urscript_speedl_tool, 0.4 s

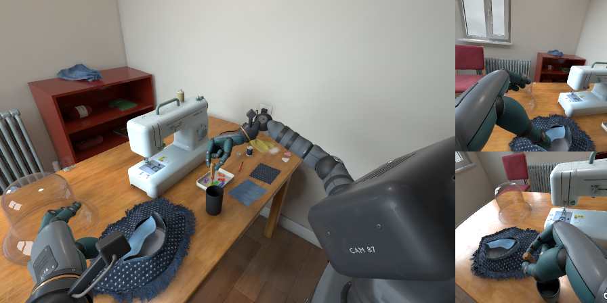R -15 451 609, -31 67 -67, -90 0 43, 5, tips 13 31 125, 16 59 125, 7 44 67, -10 42 60, -21 41 54. L -205 355 270, 8 61 79, 85 36 -37, 96, tips 15 12 123, 21 -106 124, 4 -106 125, -13 -107 122, -28 -104 102. Camera 686, 4 54 84, 100 -7 0

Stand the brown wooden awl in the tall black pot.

speedl(in_tool([-0.037, -0.014, 0.017, 0.00, 0.00, 0.00]), a=5) # right
rq_move(255) # right
set_thumb([0.000, 0.000, 0.000]) # right
set_index([0.000, 0.000, 0.000]) # right
set_middle([0.000, 0.000, 0.000]) # right
set_ring([0.000, 0.000, 0.000]) # right
set_little([0.000, 0.000, 0.000]) # right
speedl(in_tool([0.000, 0.000, 0.000, 0.00, 0.00, 0.00]), a=5) # left
rq_move(0) # left
set_thumb([0.000, 0.000, 0.000]) # left
set_index([0.000, 0.000, 0.000]) # left
set_middle([0.000, 0.000, 0.000]) # left
set_ring([0.000, 0.000, 0.000]) # left
set_little([0.000, 0.000, 0.000]) # left
